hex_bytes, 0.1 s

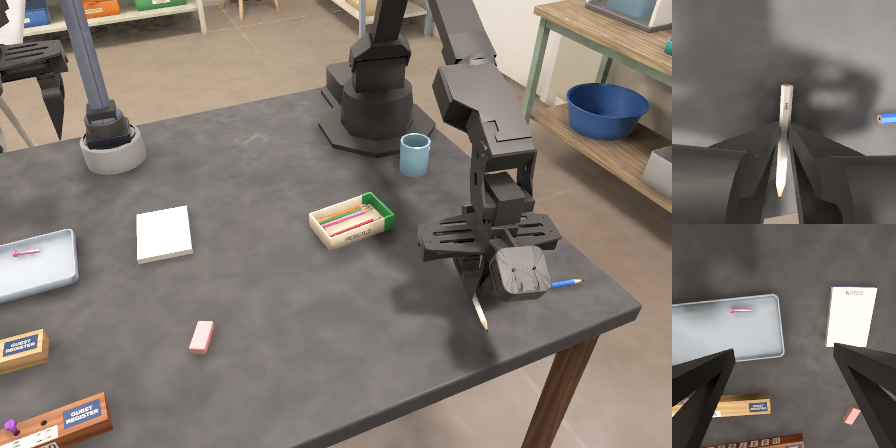R -381 328 577, 3 100 4, 94 -4 35, 66. L 160 491 464, 0 100 1, 100 0 10, 6. Camera 513, -1 63 77, 100 2 0

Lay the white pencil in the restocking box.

8008008008008008000008817A07508027ED634FFF
